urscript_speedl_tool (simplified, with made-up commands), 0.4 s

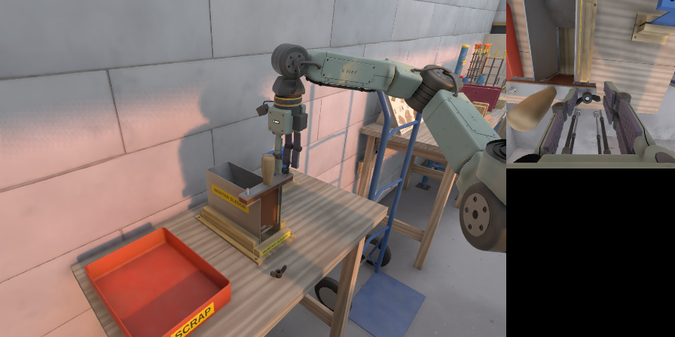R 79 317 658, 0 100 1, 65 -1 76, 44. Base. Camera 527, 0 45 89, 100 0 0

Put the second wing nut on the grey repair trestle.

speedl(in_tool([-0.052, 0.021, 0.001, 0.00, 0.00, 0.00]), a=5)
rq_move(162)
set_base([0.000, 0.000, 0.000])
